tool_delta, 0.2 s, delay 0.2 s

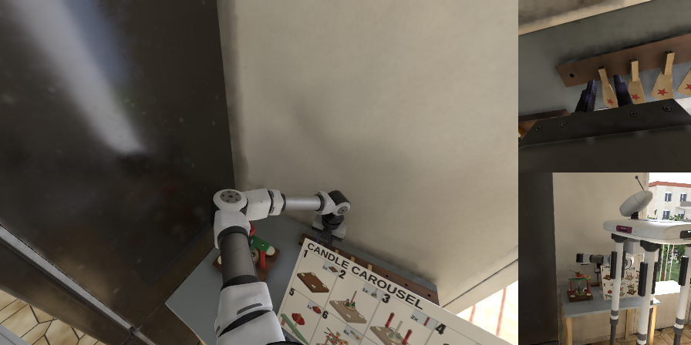R 258 657 427, 0 100 -1, 86 -1 -50, 32. Base. Camera 1484, 0 58 81, 100 0 0

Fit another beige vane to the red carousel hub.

R500500506500500500500 B500500500
